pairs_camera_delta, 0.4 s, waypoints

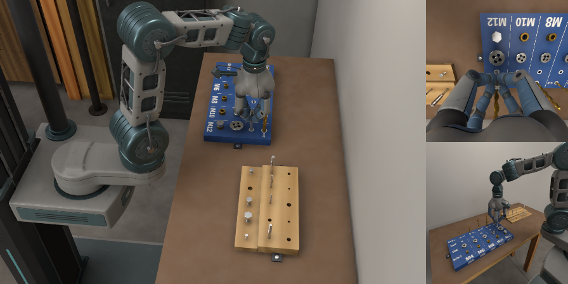R 107 -76 1335, 2 70 71, 78 -46 43, 8, tips 0 -13 157, 14 0 158, 0 14 157, -13 0 158. Base. Camera 980, -2 -70 -71

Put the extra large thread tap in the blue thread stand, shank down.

position x=+0 y=+0 z=+0 grip=+14 thumb thumb_x=+0 thumb_y=-7 thumb_z=+0 index index_x=+7 index_y=+0 index_z=-1 middle middle_x=+0 middle_y=+7 middle_z=+0 ring ring_x=-8 ring_y=+0 ring_z=-1
